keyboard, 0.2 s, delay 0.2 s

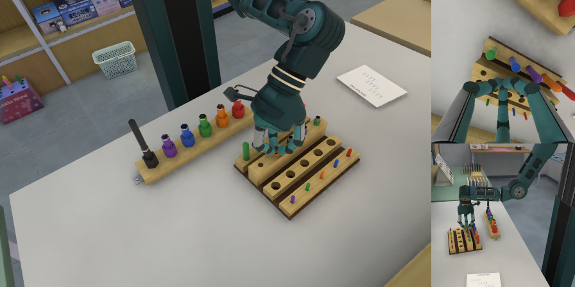R 70 470 370, 0 100 0, 82 0 57, 5, tips 0 -11 152, 7 4 152, -11 7 152. Camera 546, -9 77 64, 99 11 0

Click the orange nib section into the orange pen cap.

> a2 r33 w1 x5 index -1 0 0
